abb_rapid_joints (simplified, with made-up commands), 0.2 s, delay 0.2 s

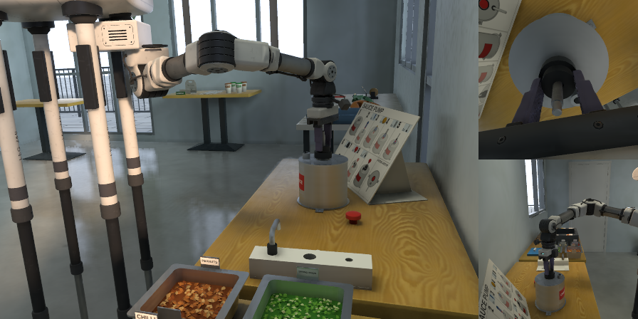R joints 55 103 -101 96 -78 77 80, 771 -77 183, 1 0 -100, -66 -75 -1, 40. Torso joints 672. Base. Camera 519 -1324 467, -1 97 -25, 100 0 -5
MoveAbsJ [55.2,102.7,-101.1,96.0,-78.4,77.5,79.8], v10, fine, tool0;
g_MoveTo 40.2;
Set_torso [671.6];
Set_base [0.0,0.0,0.0];

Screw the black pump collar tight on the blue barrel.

MoveAbsJ [54.8,105.8,-104.1,96.1,-75.2,74.2,128.7], v80, fine, tool0;
g_MoveTo 36.8;
Set_base [0.0,-0.1,0.0];
